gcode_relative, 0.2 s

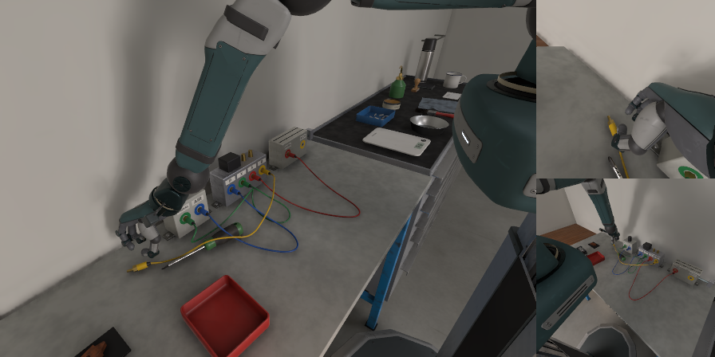R 687 238 40, 3 28 -96, 100 -2 2, 13, tips 17 27 106, 17 67 108, 7 43 74. Base. Camera 248 514 504, 35 -76 -54, -91 -41 -2

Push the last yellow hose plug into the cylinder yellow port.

G91 G1 X0.1 Y0.3 Z-1.2 A-0.1 B-0.1 C0.2 S12.5
